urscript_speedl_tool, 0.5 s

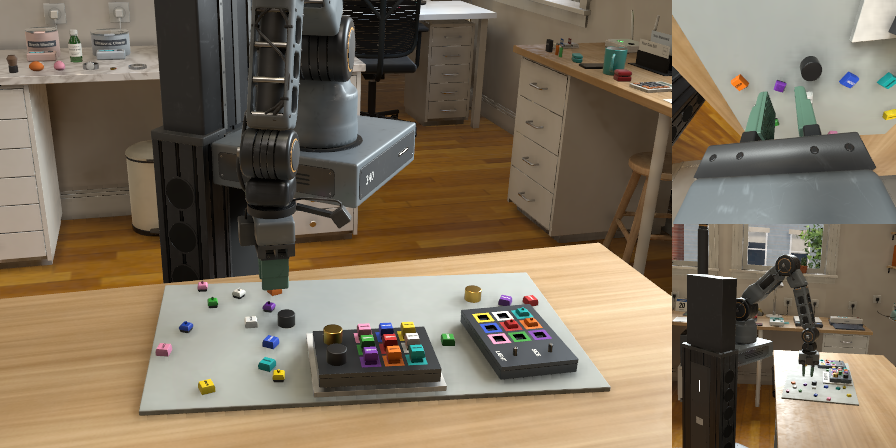R -87 522 1058, 1 100 0, 19 0 -98, 27. Base. Camera 1392, 0 38 92, 100 -1 0

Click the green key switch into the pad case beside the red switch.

speedl(in_tool([-0.159, -0.064, 0.043, 0.00, -0.01, -0.02]), a=5)
rq_move(181)
set_base([0.000, 0.000, 0.000])
